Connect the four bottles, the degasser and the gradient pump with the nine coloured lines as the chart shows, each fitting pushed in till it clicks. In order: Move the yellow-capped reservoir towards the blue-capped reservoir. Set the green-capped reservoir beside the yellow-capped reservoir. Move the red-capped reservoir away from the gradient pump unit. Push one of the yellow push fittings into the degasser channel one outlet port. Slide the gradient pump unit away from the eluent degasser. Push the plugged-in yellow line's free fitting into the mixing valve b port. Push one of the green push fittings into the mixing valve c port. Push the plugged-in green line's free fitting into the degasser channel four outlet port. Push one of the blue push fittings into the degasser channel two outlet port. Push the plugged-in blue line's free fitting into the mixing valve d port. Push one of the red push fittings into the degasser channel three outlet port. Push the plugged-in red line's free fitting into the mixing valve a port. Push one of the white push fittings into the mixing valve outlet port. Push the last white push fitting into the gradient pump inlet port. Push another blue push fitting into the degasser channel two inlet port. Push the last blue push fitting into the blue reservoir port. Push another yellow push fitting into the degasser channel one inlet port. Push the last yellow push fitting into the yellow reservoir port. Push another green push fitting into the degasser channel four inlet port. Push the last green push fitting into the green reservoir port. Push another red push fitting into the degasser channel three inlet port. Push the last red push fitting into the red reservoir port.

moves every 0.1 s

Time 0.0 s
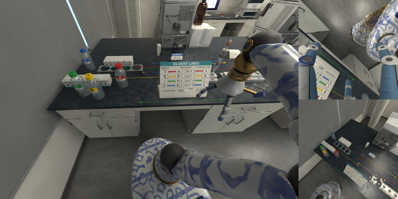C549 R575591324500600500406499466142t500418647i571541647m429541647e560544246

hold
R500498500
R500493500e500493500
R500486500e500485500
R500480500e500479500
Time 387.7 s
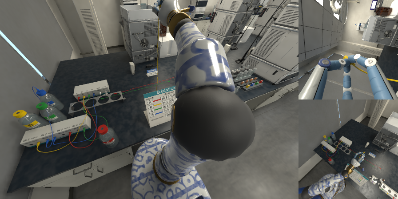C549 R511513407474479594459591508000t500497638i510502643m489502643e515531267

B502548501
B501550501
B501552501
B502553501
B502555501
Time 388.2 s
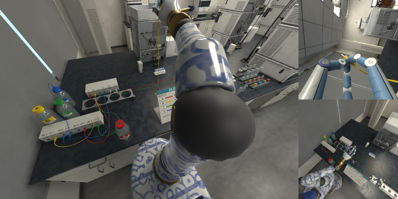C549 R511513407474479594459591509000t500497638i510502643m489502643e517531268

B502556501
B502557501
B502557501
B501557501
B501556501
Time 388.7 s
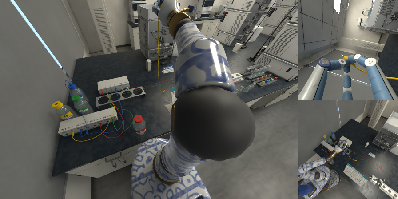C549 R511513407474479594459591508000t500497638i510502643m489502643e514531266

B502554501
B502553501
B501551501
B501549501
B502546501
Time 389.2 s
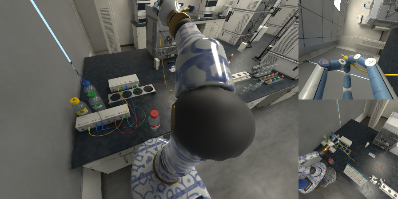C549 R511513407474479594459591509000t500497638i510502643m489502643e515531267

B502543501
B501540501
B501537501
B501533501
B501529501
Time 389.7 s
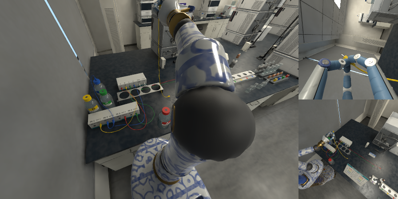C549 R511513407474479594459591509000t500497638i510502643m489502643e517531267

B501524500
B500520500
B500516500
B500511500
B501506500
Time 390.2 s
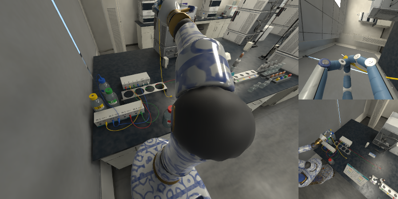C549 R511513407474479594459591509000t500497638i510502643m489502643e517531268

hold
hold
hold
hold
hold
